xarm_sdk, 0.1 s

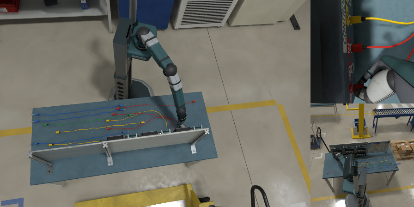R 562 -509 956, 76 -47 -45, -47 7 -88, 0, tips 12 38 123, 16 60 125, 7 45 63. Base. Camera 199 -1088 2802, 3 38 -92, 98 19 11
arm.set_servo_cartesian([561.8, -509.1, 955.6, -116.8, -9.4, -116.9])
arm.set_gripper_position(0)
arm.move_thumb(12.4, 38.0, 122.8)
arm.move_index(15.6, 59.7, 125.0)
arm.move_middle(6.7, 44.8, 62.6)
base.move(0.0, 0.0, 0.0)

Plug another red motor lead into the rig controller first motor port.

arm.set_servo_cartesian([565.9, -514.7, 956.5, -116.4, -9.4, -116.9])
arm.move_thumb(22.7, 68.0, 107.8)
arm.move_index(22.8, 26.3, 107.2)
arm.move_middle(6.7, 44.8, 62.7)
base.move(0.2, 0.0, 0.0)
